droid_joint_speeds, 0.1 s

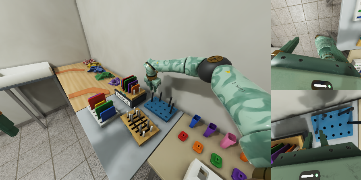R joints 114 35 -120 65 -115 91 -109, 643 -369 141, 11 -28 -96, -94 -35 0, 24. L joints 135 60 -107 111 150 -119 90, 449 301 283, -1 0 -100, 0 -100 0, 110. Torso joints 260. Base. Head -22 35. Camera 181 -33 532, 76 -31 -58, -38 -93 0

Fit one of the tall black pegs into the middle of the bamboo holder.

[-0.16, -0.03, 0.03, -0.03, -0.02, -0.13, 0.12, 0.78, 0.00, 0.00, 0.00, -0.01, 0.00, 0.00, 0.00, 0.00, 0.000, 0.000, 0.000, 0.00, 0.00, 0.00]
